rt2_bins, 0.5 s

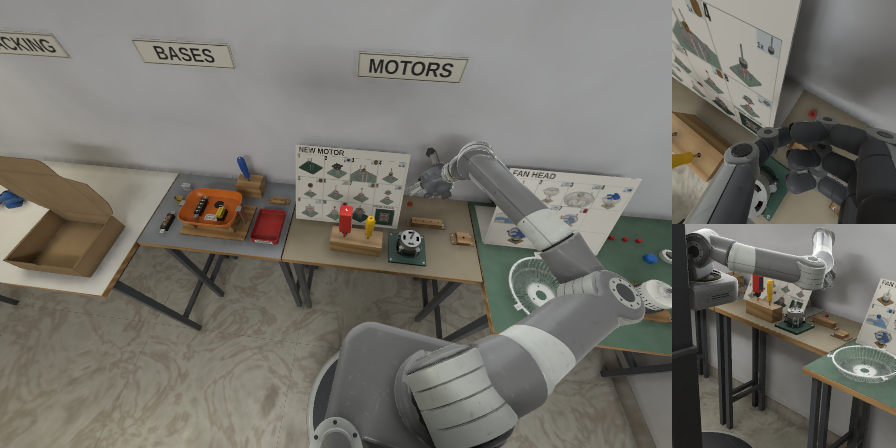R 693 54 178, 30 37 -88, 61 -78 -13, 0, tips 0 0 176, 30 14 132, 0 14 133, -30 14 132. Base. Camera 9 174 906, 54 14 -83, 26 -97 0

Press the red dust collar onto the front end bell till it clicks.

0 156 106 74 155 115 69 255 128 128 128 128 128 128 128 128 128 128 128 128 128 128 128
